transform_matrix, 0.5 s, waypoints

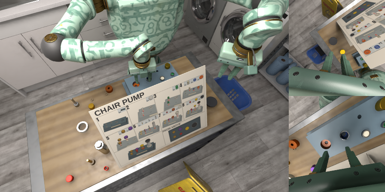R 391 -92 109, 0 0 -100, 5 100 0, 49. L 540 185 255, 0 -1 -100, -55 -84 1, 24. Base. Camera 817 -162 729, -48 8 -87, 22 98 -3
right matrix: -0.999 0.054 0.002 0.391 0.054 0.999 0.004 -0.092 -0.001 0.004 -1.000 0.109; gripper: 0.049
left matrix: 0.835 -0.550 -0.001 0.540 -0.550 -0.835 -0.007 0.185 0.003 0.006 -1.000 0.255; gripper: 0.024
base: 0.000 0.000 0.000

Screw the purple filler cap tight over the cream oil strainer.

right matrix: -0.951 0.309 0.006 0.461 0.309 0.951 0.004 -0.198 -0.004 0.005 -1.000 0.092
left matrix: 0.835 -0.550 -0.001 0.540 -0.550 -0.835 -0.006 0.185 0.003 0.006 -1.000 0.255
